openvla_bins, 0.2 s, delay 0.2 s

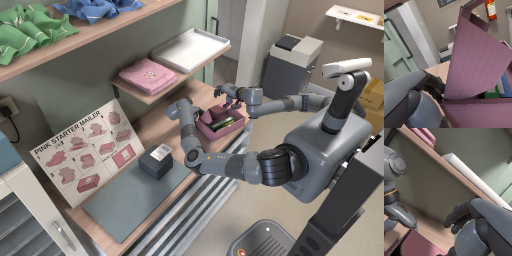R 143 -136 1351, -25 41 88, -52 -82 24, 48, tips 17 16 123, 27 80 125, 6 80 124, -16 80 121. L 37 -34 1496, 32 63 70, -41 76 -50, 60, tips 17 -8 123, 27 -85 124, 6 -85 125, -16 -85 121. Base. Camera 1933, 0 -71 -71

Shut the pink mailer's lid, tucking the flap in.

132 146 139 128 128 128 140 128 127 129 128 128 128 128 128 128 128 128 128 128 128 128 128 128 128 159 128 128 128 128 128 128 128 128 128 128 128 128 128 128 128
